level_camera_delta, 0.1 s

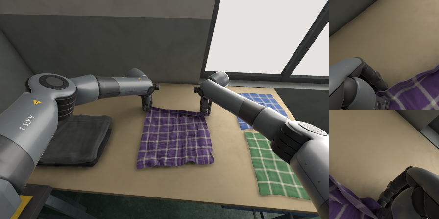R 211 585 545, -3 92 -38, 8 38 92, 0, tips 17 41 122, 24 56 124, 6 58 125, -13 51 121. L -89 588 572, 4 92 -38, -9 -38 -92, 0, tips 15 -46 121, 24 -57 124, 6 -56 123, -13 -51 121. Base. Head 5 45. Camera 1362, 0 72 70, 100 0 0

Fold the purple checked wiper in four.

R500501501t503522490i499485494m500490496r500500500 L500500500500500500500t504481491i499515493m500506497r500500500 B500500500 E501500
